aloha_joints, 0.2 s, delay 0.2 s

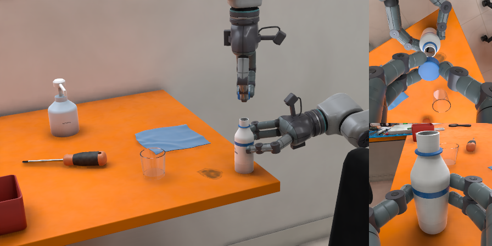R joints 53 -18 -91 62 27 -1 105, 429 467 63, 11 98 -16, 99 -11 0, 34, tips 0 -25 145, 12 26 146, -12 26 146. L joints 20 114 -21 110 -71 72 158, 430 474 185, -1 0 -100, -84 54 0, 14, tips 0 17 144, 12 -12 146, -12 -16 146. Torso joints 191. Camera -586 1021 578, 86 -35 -37, -39 -92 -4
[0.348, 1.984, -0.368, 1.923, -1.238, 1.262, 2.757, 0.11, 0.000, 0.017, 0.144, 0.012, -0.012, 0.146, -0.012, -0.016, 0.146, 0.918, -0.318, -1.592, 1.076, 0.472, -0.016, 1.833, 0.27, 0.000, -0.025, 0.145, 0.012, 0.026, 0.146, -0.012, 0.026, 0.146, 0.191]

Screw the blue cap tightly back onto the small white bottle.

[0.313, 1.961, -0.372, 1.924, -1.270, 1.228, 2.771, 0.00, 0.000, -0.007, 0.133, 0.012, 0.004, 0.138, -0.012, 0.006, 0.136, 0.918, -0.318, -1.598, 1.069, 0.476, -0.017, 1.834, 0.15, 0.000, 0.001, 0.134, 0.012, 0.006, 0.140, -0.012, 0.005, 0.139, 0.191]
